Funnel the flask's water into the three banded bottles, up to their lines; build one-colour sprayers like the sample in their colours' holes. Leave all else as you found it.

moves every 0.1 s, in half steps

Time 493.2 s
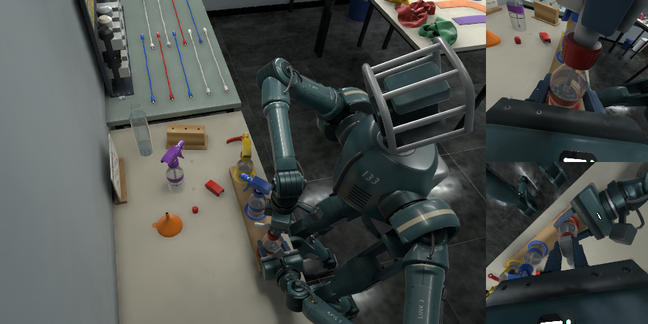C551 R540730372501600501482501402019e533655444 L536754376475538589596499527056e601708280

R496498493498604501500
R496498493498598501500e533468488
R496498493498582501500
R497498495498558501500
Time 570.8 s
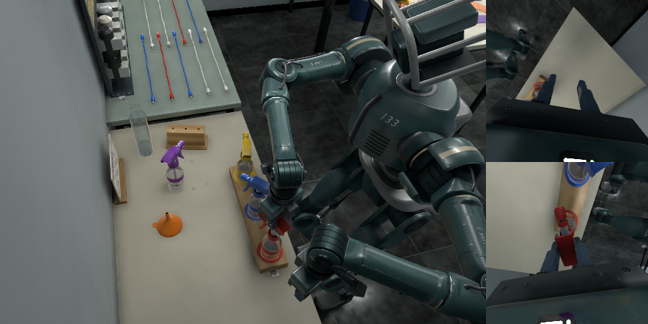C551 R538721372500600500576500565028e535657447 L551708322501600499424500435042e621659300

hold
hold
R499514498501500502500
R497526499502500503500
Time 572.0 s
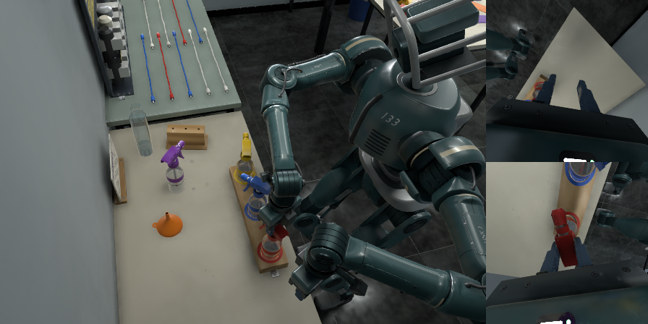C551 R538729372499600500576501565028e535661446 L551707322501600499424500435042e621659300

R498540501
R498538501
R500528500
R500516500501500502500
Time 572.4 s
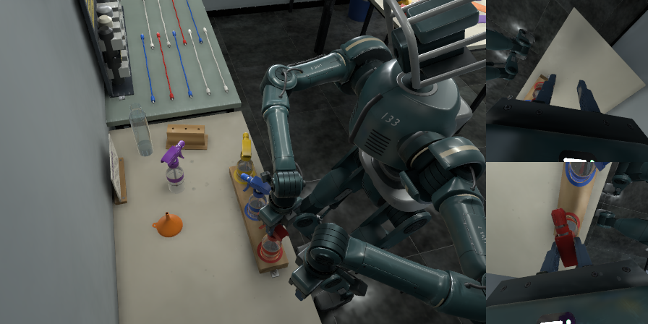C551 R538729372498600501576501565028e535661445 L551708322501600499424500435042e621659300

R500504500500500500500
R500494500
R500488500
R500484500
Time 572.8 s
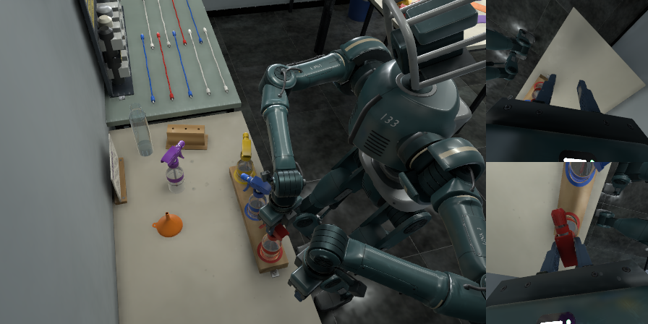C551 R538728372498600501576501565028e535661446 L551708322501600499424500435042e621659300

R500488500499500498500
hold
hold
hold
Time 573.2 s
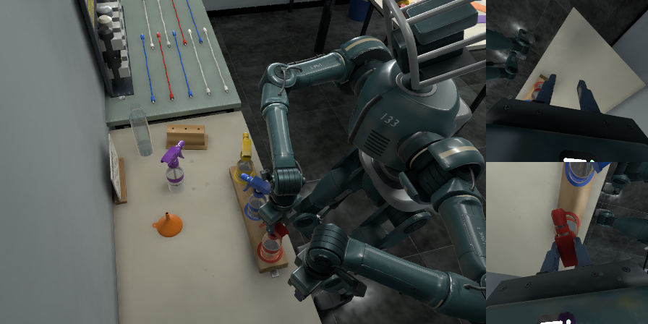C551 R538727372499600501576500565028e535660446 L551707322501600499424500435042e621659300

hold
hold
hold
hold
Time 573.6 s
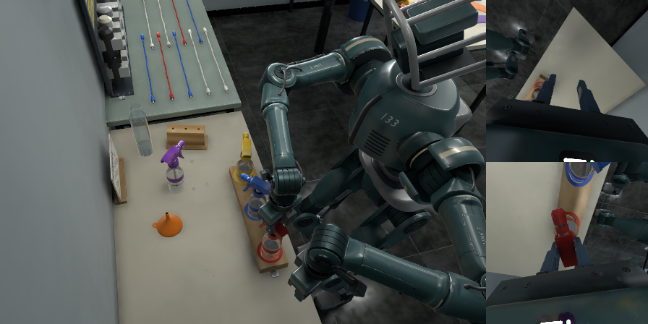C551 R538727372499600501576500565028e535660446 L551708322501600499424500435042e621659300

hold
hold
hold
hold
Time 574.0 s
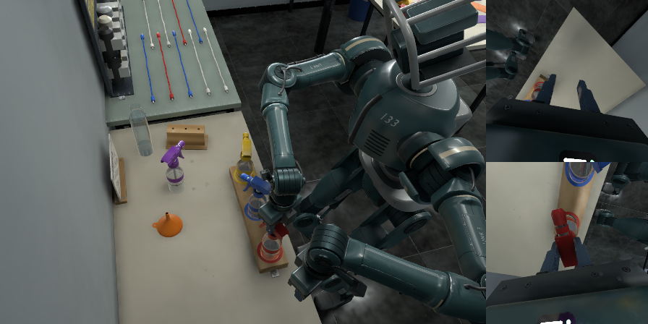C551 R538727372499600501576500565028e535660446 L551708322501600499424500435042e621659300

hold
R500504500
R500508500
R500508500
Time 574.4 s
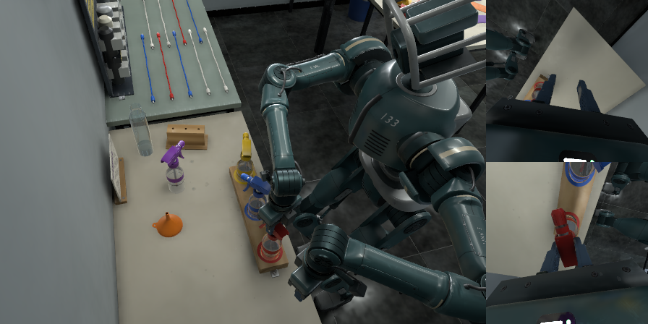C551 R538728372499600501576500565028e535661446 L551708322501600499424500435042e621659300

R500508500
hold
hold
hold
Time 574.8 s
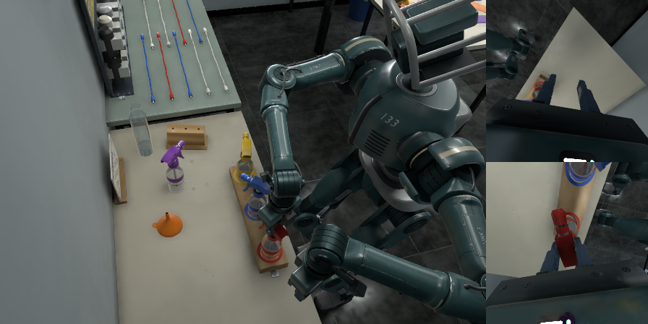C551 R538729372499600501576500565028e535661446 L551708322501600499424500435042e621659300

hold
hold
hold
hold
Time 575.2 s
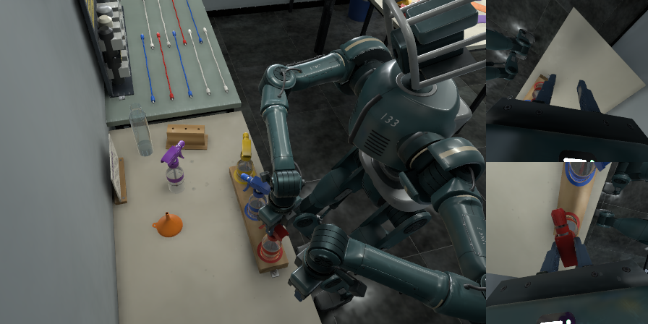C551 R538729372499600501576500565028e535661446 L551708322501600499424500435042e621659300

hold
hold
R500498500
hold
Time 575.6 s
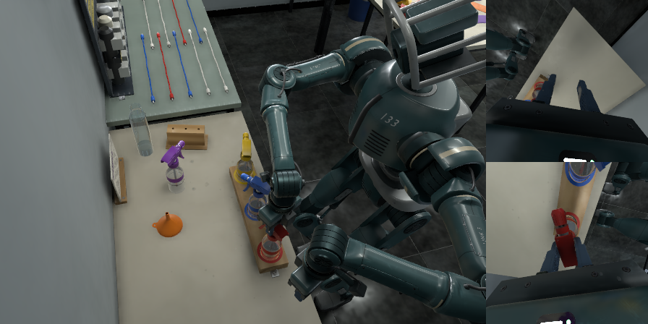C551 R538729372499600501576500565028e535661446 L551708322501600499424500435042e621659300

hold
hold
hold
hold
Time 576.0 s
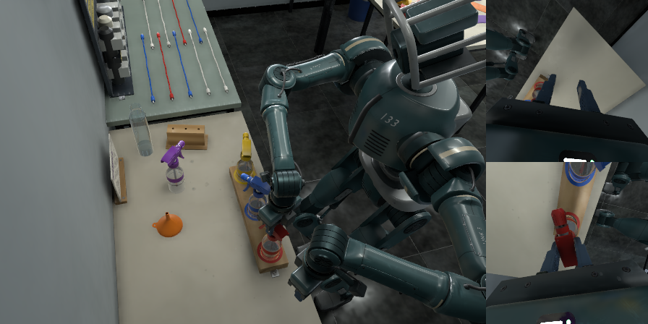C551 R538729372499600501576500565028e535661446 L551708322501600499424500435042e621659300

hold
hold
hold
hold
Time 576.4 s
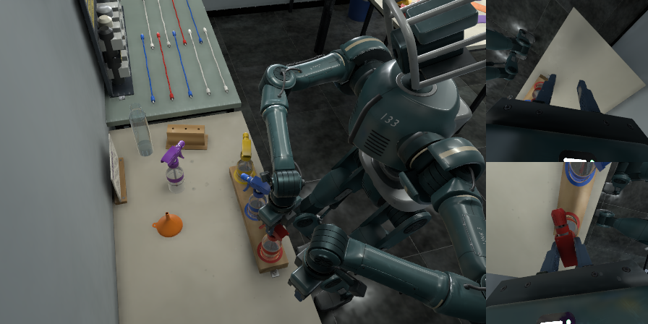C551 R538729372499600501576500565028e535661446 L551708322501600499424500435042e621659300

hold
hold
hold
hold
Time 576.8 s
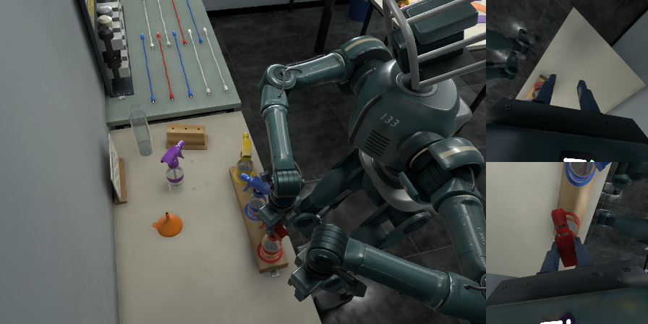C551 R538729372499600501576500565028e535661446 L551708322501600499424500435042e621659300

hold
hold
hold
hold
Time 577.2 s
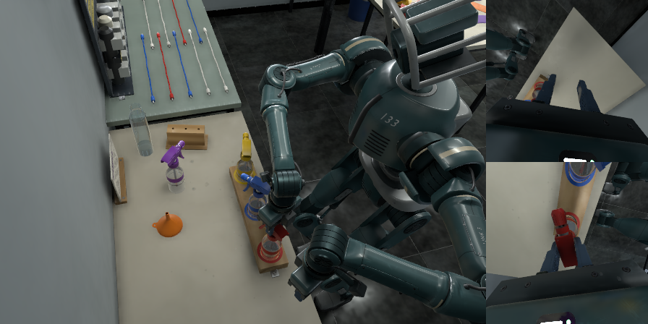C551 R538729372499600501576500565028e535661446 L551708322501600499424500435042e621659300

hold
hold
hold
hold
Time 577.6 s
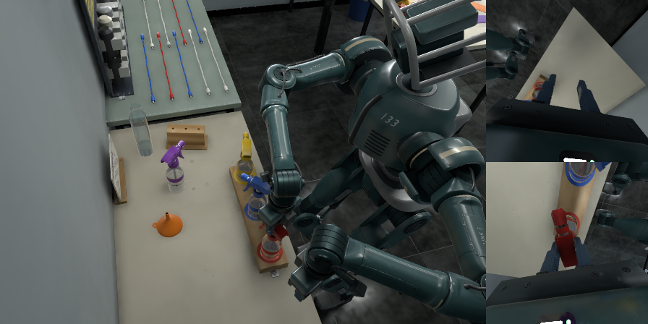C551 R538729372499600501576500565028e535661446 L551708322501600499424500435042e621659300

hold
hold
hold
hold
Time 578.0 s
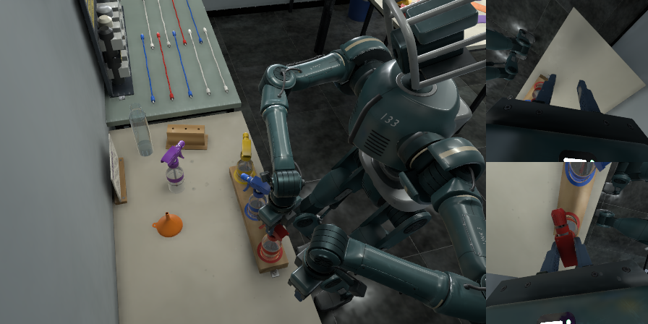C551 R538729372499600501576500565028e535661446 L551708322501600499424500435042e621659300

hold
hold
hold
hold
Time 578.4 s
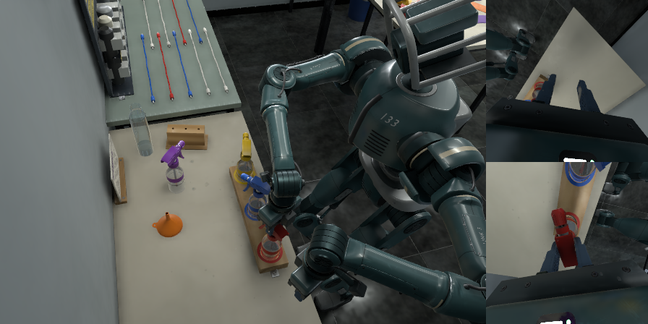C551 R538729372499600501576500565028e535661446 L551708322501600499424500435042e621659300

hold
hold
hold
hold
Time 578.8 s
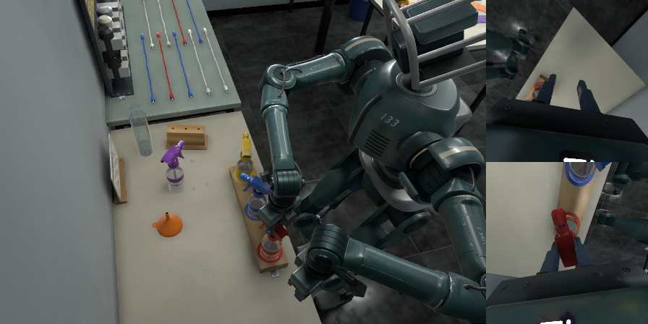C551 R538729372499600501576500565028e535661446 L551708322501600499424500435042e621659300

hold
hold
R500500500500500500540
R500500500500500500540
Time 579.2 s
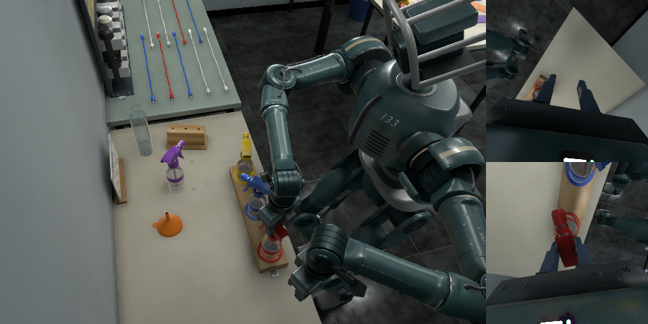C551 R538729372499600501576500565034e535661446 L551708322501600499424500435042e621659300

R502500499500500500540
R502500499500500500540
R500500500500500500540
R500500500500500500533
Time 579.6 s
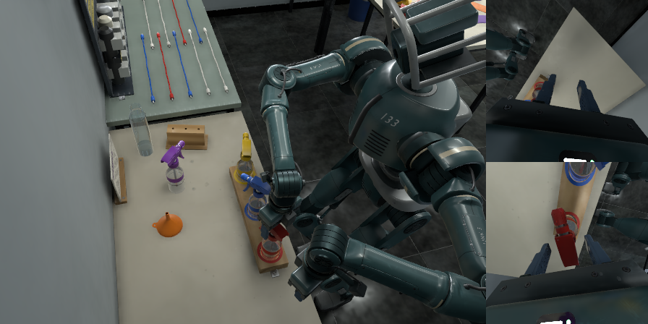C551 R538729372499600501576500565070e535661446 L551708322501600499424500435042e621659300

hold
R500500500
hold
hold
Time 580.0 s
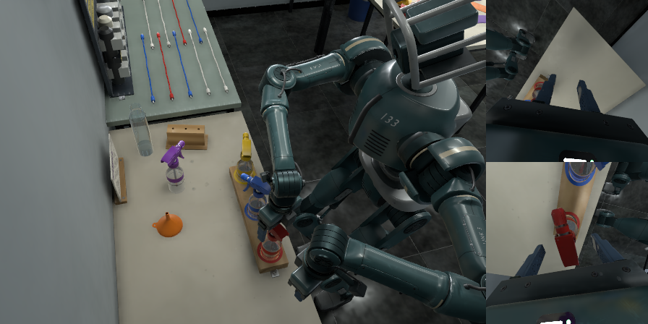C551 R538729372499600501576500565089e535661446 L551708322501600499424500435042e621659300

R500496500
R500484500
R500468500
R500448500
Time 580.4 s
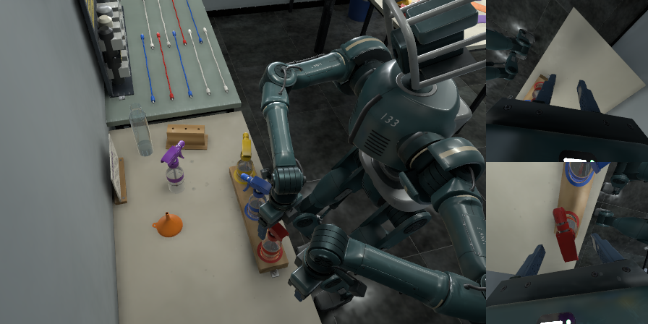C551 R538726372499600501576500565089e535659446 L551708322501600499424500435042e621659300

R500432500
R501430502
R500436500
R500452500
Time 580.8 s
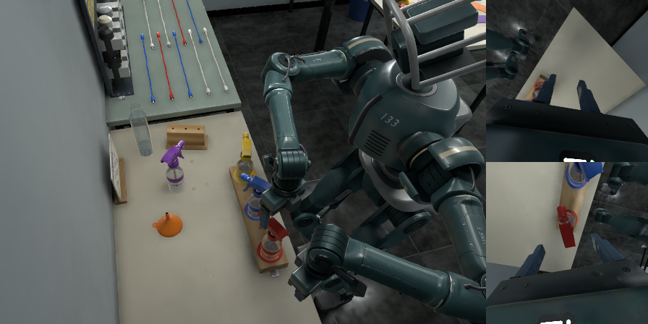C551 R538710372499600501576501565089e536652447 L551708322501600499424500435042e621659300

R500470500
R500486500
hold
hold
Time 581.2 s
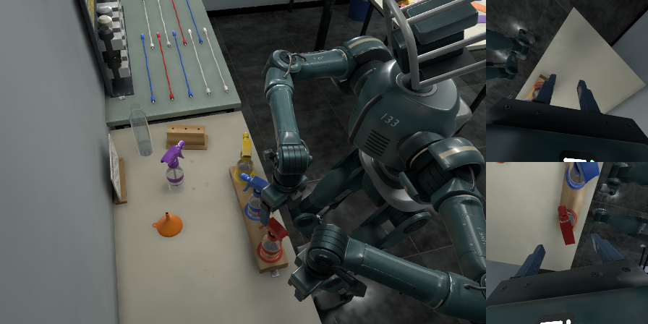C551 R538707372499600501576500565089e536650447 L551708322501600499424500435042e621659300

hold
hold
hold
hold
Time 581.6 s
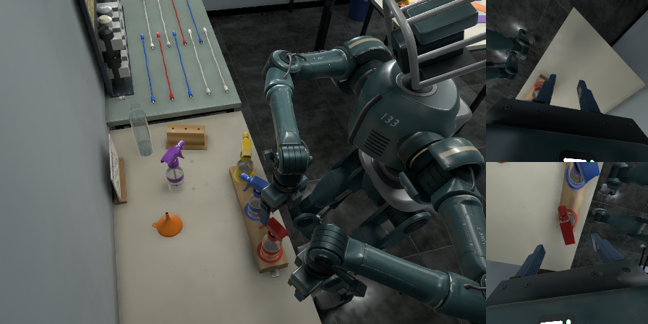C551 R538707372499600501576500565089e536651447 L551708322501600499424500435042e621659300

hold
hold
hold
hold
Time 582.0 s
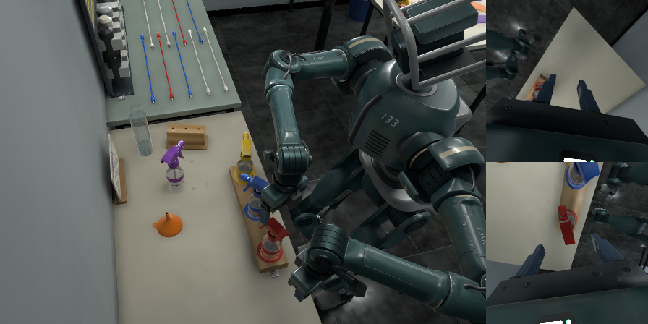C551 R538707372499600501576500565089e536651447 L551708322501600499424500435042e621659300

hold
hold
hold
hold
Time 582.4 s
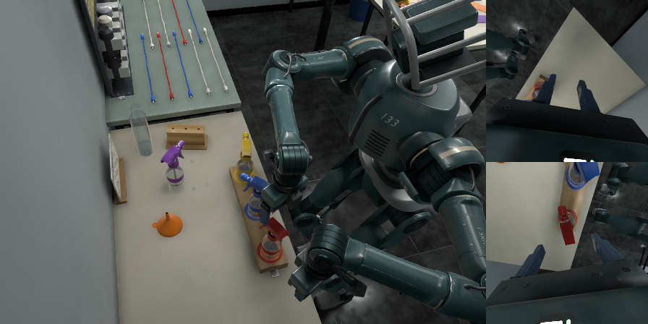C551 R538707372499600501576500565089e536651447 L551708322501600499424500435042e621659300

hold
hold
hold
hold
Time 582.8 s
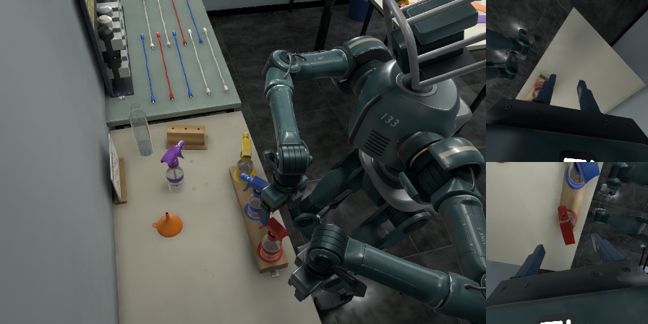C551 R538707372499600501576500565089e536651447 L551708322501600499424500435042e621659300

hold
hold
hold
hold
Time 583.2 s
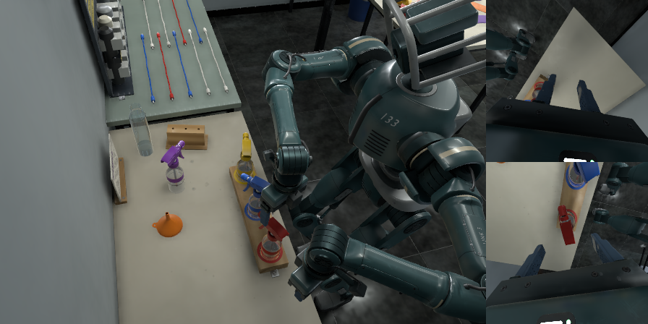C551 R538707372499600501576500565089e536651447 L551708322501600499424500435042e621659300

hold
hold
hold
hold
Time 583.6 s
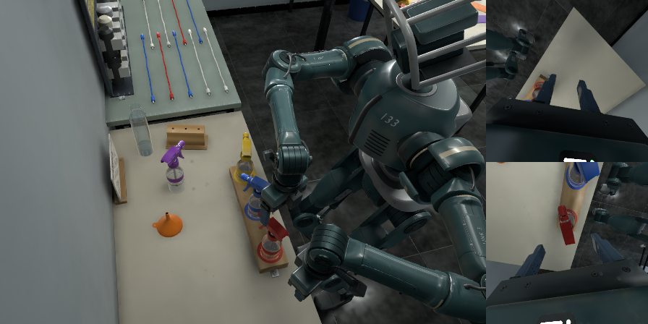C551 R538707372499600501576500565089e536651447 L551708322501600499424500435042e621659300

hold
hold
hold
hold
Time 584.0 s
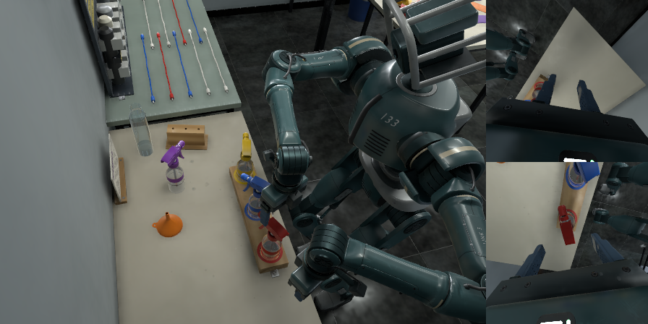C551 R538707372499600501576500565089e536651447 L551708322501600499424500435042e621659300

hold
hold
hold
hold
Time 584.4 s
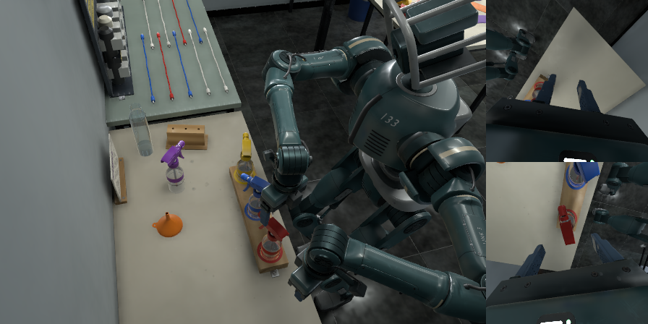C551 R538707372499600501576500565089e536651447 L551708322501600499424500435042e621659300

hold
hold
hold
hold
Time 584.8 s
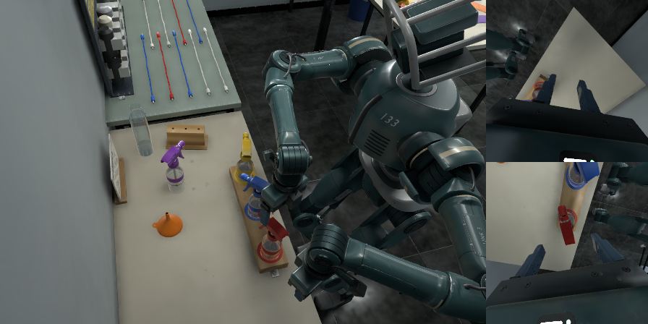C551 R538707372499600501576500565089e536651447 L551708322501600499424500435042e621659300

hold
hold
hold
hold
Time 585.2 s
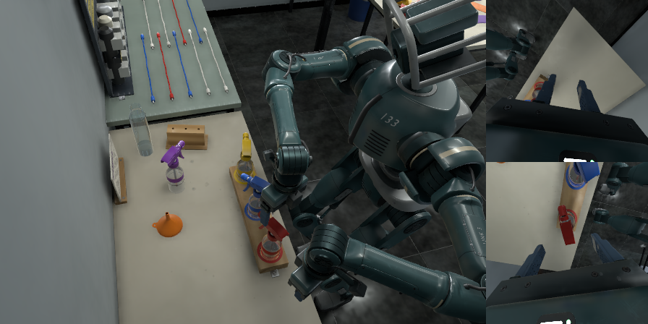C551 R538707372499600501576500565089e536651447 L551708322501600499424500435042e621659300

hold
hold
hold
hold
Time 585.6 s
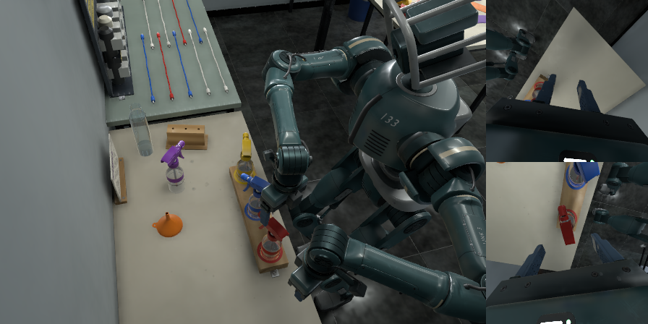C551 R538707372499600501576500565089e536651447 L551708322501600499424500435042e621659300

hold
hold
hold
hold
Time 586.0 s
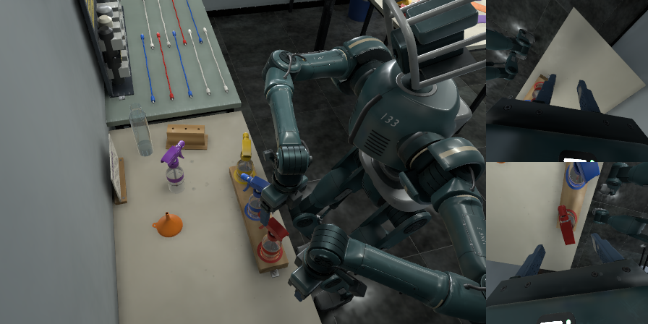C551 R538707372499600501576500565089e536651447 L551708322501600499424500435042e621659300

hold
hold
hold
hold
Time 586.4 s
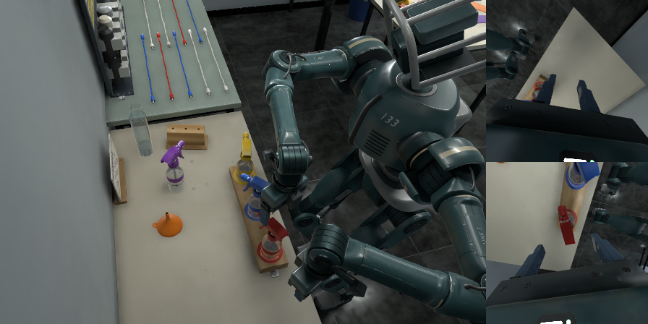C551 R538707372499600501576500565089e536651447 L551708322501600499424500435042e621659300

hold
hold
hold
hold
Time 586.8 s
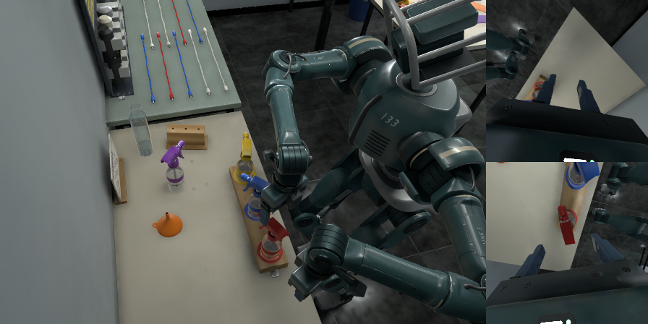C551 R538707372499600501576500565089e536651447 L551708322501600499424500435042e621659300

hold
hold
hold
hold
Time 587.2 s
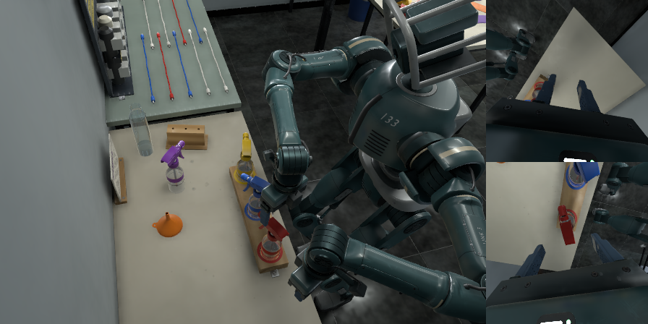C551 R538707372499600501576500565089e536651447 L551708322501600499424500435042e621659300

hold
hold
hold
hold
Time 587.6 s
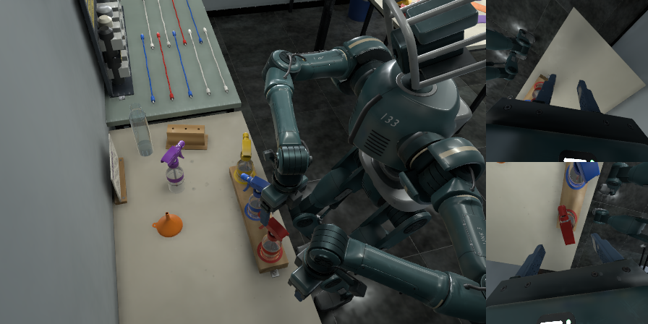C551 R538707372499600501576500565089e536651447 L551708322501600499424500435042e621659300

hold
hold
hold
hold
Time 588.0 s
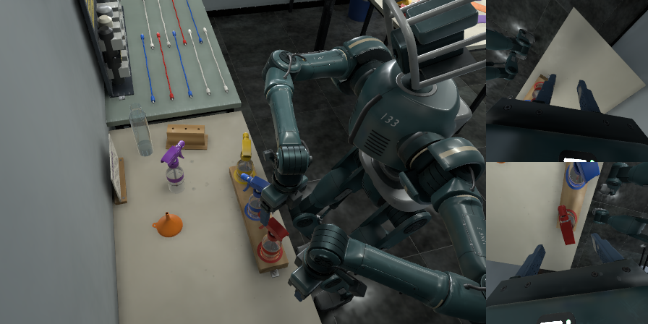C551 R538707372499600501576500565089e536651447 L551708322501600499424500435042e621659300

hold
hold
hold
hold
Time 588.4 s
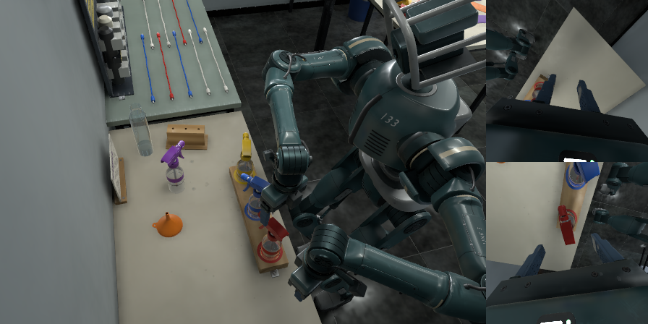C551 R538707372499600501576500565089e536651447 L551708322501600499424500435042e621659300

hold
hold
hold
hold
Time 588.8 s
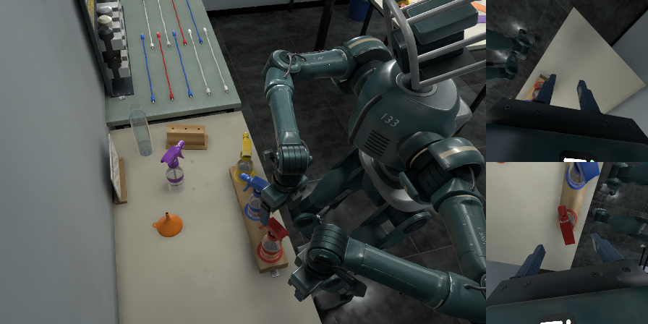C551 R538707372499600501576500565089e536651447 L551708322501600499424500435042e621659300

hold
hold
hold
hold
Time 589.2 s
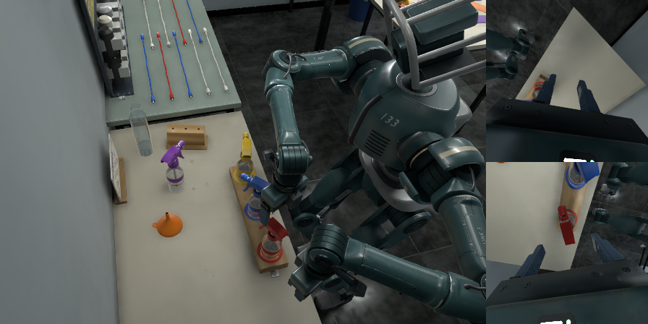C551 R538707372499600501576500565089e536651447 L551708322501600499424500435042e621659300

hold
hold
hold
hold
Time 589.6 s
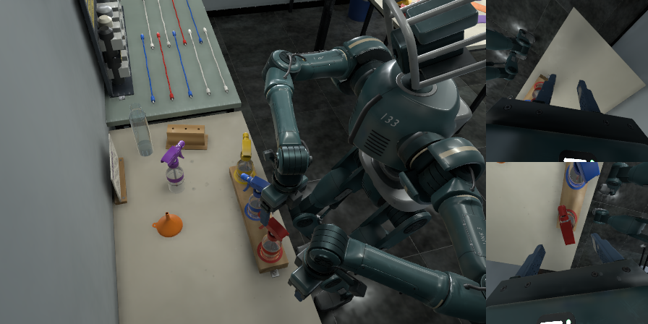C551 R538707372499600501576500565089e536651447 L551708322501600499424500435042e621659300

hold
hold
hold
hold
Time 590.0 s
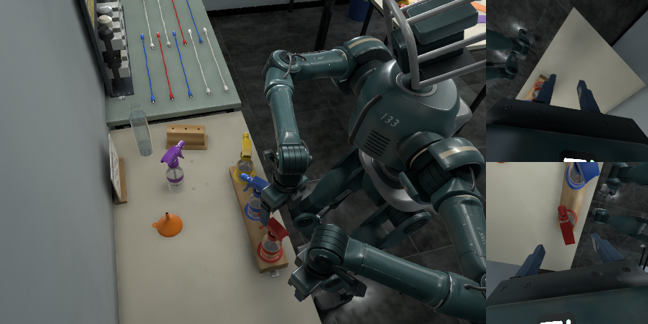C551 R538707372499600501576500565089e536651447 L551708322501600499424500435042e621659300

done
